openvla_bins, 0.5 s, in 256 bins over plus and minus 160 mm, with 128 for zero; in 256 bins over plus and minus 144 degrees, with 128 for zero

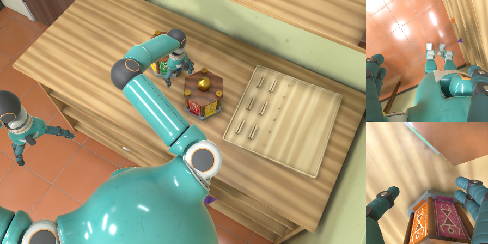R -18 -187 1410, 3 45 89, 75 -60 28, 88, tips 0 -53 145, 12 52 146, -12 52 146. L -392 71 967, 3 45 89, 88 -43 19, 126, tips 0 75 145, 12 -74 147, -12 -74 147. Base. Camera 1257, -3 -45 -89

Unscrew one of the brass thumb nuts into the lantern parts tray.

126 95 63 128 132 136 105 128 134 128 128 113 128 128 113 128 128 128 128 128 128 128 255 128 128 128 128 128 128 128 128 128 128 128 128
